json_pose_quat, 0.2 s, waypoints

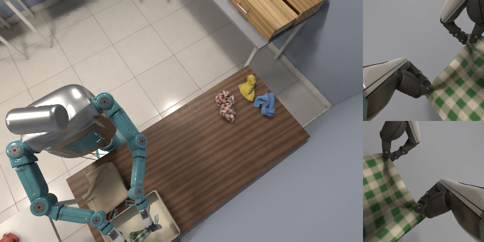R 757 -77 278, 70 -8 -71, 69 33 64, 0, tips 18 35 125, 21 51 126, 5 50 125. L 757 87 276, 65 -1 -76, -76 14 -64, 0, tips 14 -34 125, 22 -46 124, 7 -48 125. Base. Camera 639 350 1487, -24 17 -96, 56 83 0
{"right": {"position": [0.757, -0.077, 0.278], "rotation": [0.330, 0.546, 0.747, 0.189], "gripper": 0.000, "thumb": [0.018, 0.035, 0.125], "index": [0.021, 0.051, 0.126], "middle": [0.005, 0.050, 0.125]}, "left": {"position": [0.757, 0.087, 0.276], "rotation": [0.257, -0.617, 0.708, -0.228], "gripper": 0.000, "thumb": [0.014, -0.034, 0.125], "index": [0.022, -0.046, 0.124], "middle": [0.007, -0.048, 0.125]}, "base": [0.000, 0.000, 0.000]}

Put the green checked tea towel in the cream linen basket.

{"right": {"position": [0.757, -0.076, 0.275], "rotation": [0.331, 0.545, 0.747, 0.189], "thumb": [0.018, 0.065, 0.112], "index": [0.019, 0.030, 0.116], "middle": [0.005, 0.041, 0.120]}, "left": {"position": [0.757, 0.087, 0.273], "thumb": [0.018, -0.064, 0.113], "index": [0.019, -0.031, 0.117], "middle": [0.005, -0.039, 0.120]}}
